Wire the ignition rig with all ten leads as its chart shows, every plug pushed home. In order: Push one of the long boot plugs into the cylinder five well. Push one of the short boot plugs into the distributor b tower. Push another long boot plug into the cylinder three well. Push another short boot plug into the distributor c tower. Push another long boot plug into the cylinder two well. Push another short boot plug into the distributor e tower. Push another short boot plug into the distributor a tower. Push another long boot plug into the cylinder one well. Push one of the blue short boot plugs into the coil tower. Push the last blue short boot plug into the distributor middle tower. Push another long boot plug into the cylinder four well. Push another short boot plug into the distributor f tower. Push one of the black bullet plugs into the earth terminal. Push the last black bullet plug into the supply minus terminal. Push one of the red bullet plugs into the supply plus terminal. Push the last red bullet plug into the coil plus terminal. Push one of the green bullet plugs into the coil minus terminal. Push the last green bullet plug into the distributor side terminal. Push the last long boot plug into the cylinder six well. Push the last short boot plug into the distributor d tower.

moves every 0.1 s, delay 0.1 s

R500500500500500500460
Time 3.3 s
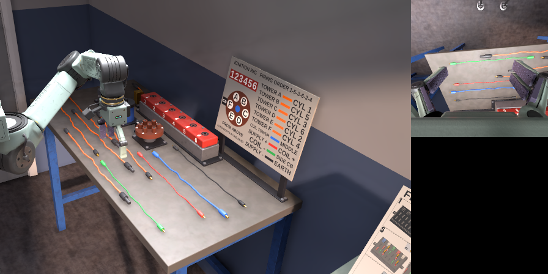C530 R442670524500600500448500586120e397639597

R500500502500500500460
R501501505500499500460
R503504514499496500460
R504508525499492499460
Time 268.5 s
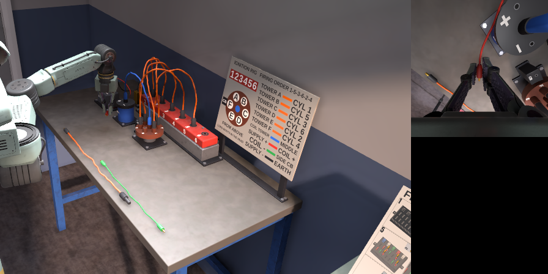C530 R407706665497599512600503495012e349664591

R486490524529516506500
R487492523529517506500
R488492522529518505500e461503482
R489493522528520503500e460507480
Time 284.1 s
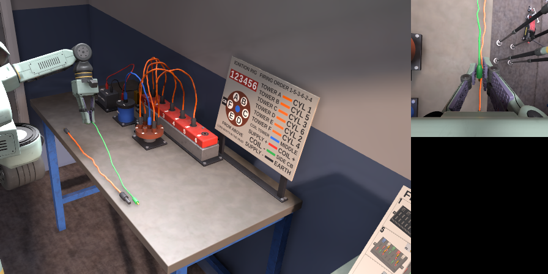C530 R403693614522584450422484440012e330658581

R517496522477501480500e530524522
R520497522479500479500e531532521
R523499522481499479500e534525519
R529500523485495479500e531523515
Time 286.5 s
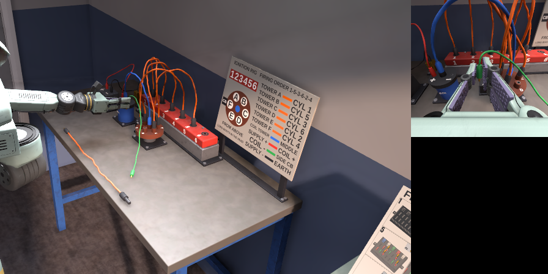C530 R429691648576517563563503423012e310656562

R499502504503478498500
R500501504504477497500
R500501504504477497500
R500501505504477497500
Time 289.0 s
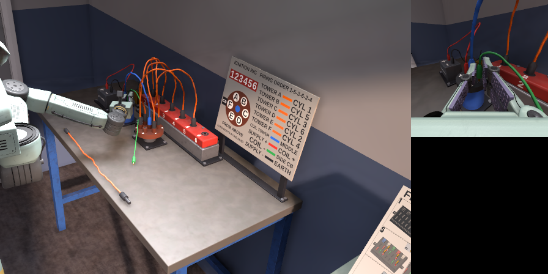C530 R429698670506501600600498494012e343665589

R500507500
hold
hold
hold
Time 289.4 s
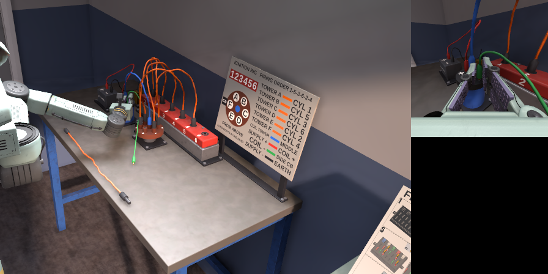C530 R429699670506500600600498494012e343666590

hold
R501506500
R501510500
R501513500
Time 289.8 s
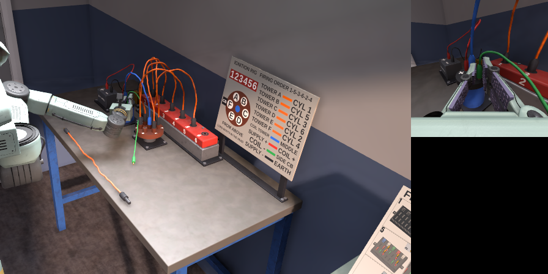C530 R429700670506499600600498494012e343667590

R500516501
hold
hold
R501507500
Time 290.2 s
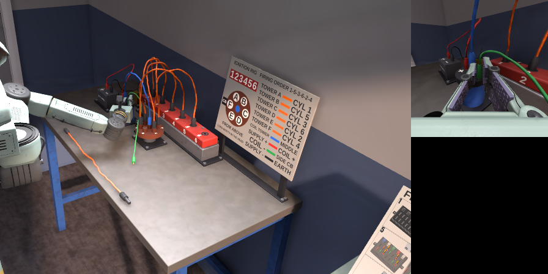C530 R429701670506498600600498494012e343669590

R501503500
R501500500
R500499500
R500498500
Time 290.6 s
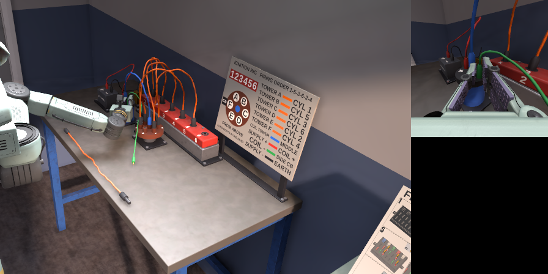C530 R429701670506501600600498494012e343667590

hold
hold
R501499500500500499510
R501500500500500499508
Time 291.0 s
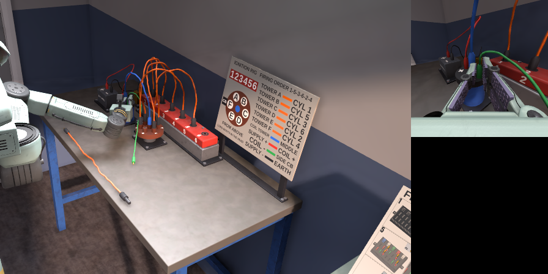C530 R429701670506501600600498494013e343667590

R500500500500500500500
hold
hold
R500501500
hold
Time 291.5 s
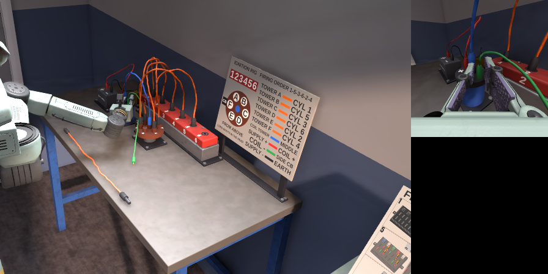C530 R429701670506501600600498494020e343667590

hold
hold
R500498497
R500495493
R498494483
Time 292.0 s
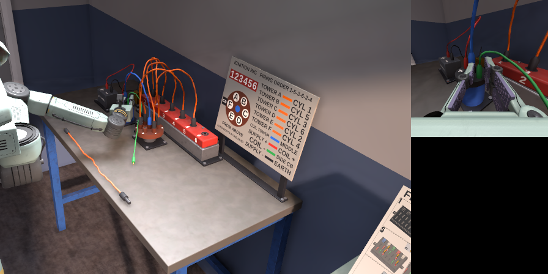C530 R429700669506501600600498494020e343667590

R496496472
R492500460496500500500
R487505454491499499500
R482512461484496498500e484493491
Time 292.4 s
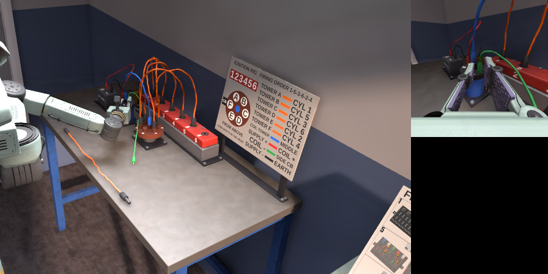C530 R427699656506505600600497494020e337665587

R482518472477494498500
R488517474474494499500
R495512467474495499500
R504504460476497499500
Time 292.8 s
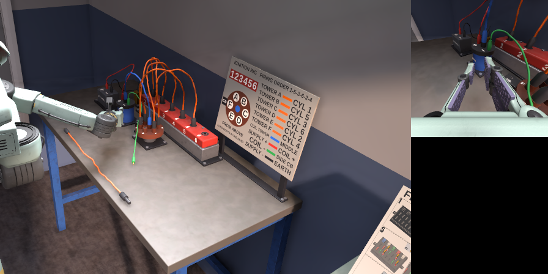C530 R421705643500535594600494502020e333663584

R511499454476500500500
R516496452477501501500
R519495451477501502500
R522496452476502501500e523494509
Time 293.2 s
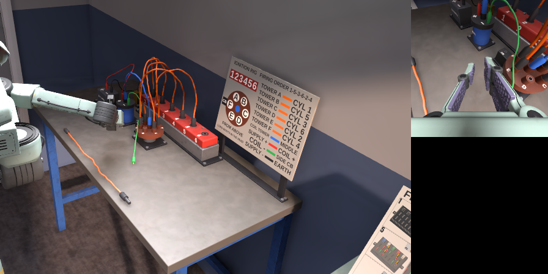C530 R426705624500564577600494505020e337661586

R522497455475501501500e523483506
R522498459474500500500e524486506
R524499461471499499500e526499509
R524504466469498499500e525510511
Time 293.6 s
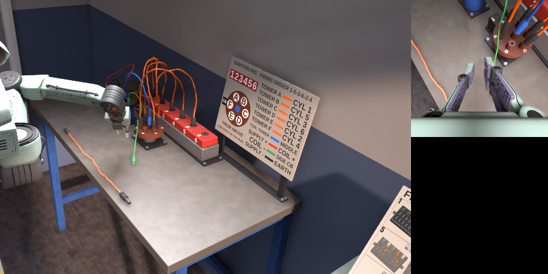C530 R435704606501587550600496505020e347657589

R522508471468497500500e522501507
R520514476470496500500e520506507
R517519480474496501500e517515508
R512523487484498500500
